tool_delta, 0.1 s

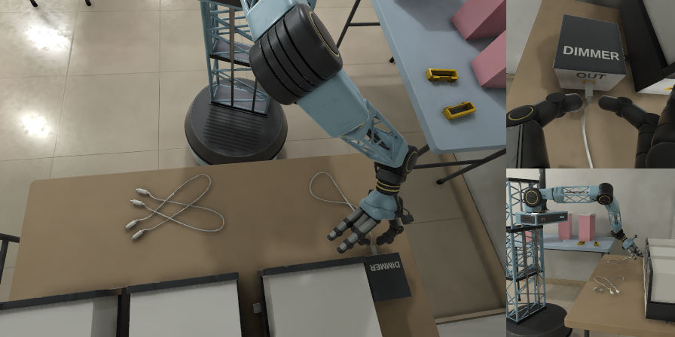R 426 833 105, -3 67 -74, -99 -13 -9, 22, tips 0 -24 157, 30 125 157, 0 22 160, -30 125 157. Camera 883, 7 92 38, 100 -7 0

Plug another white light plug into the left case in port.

R504504475502503498501t500499500i500500500m500500500r500500500
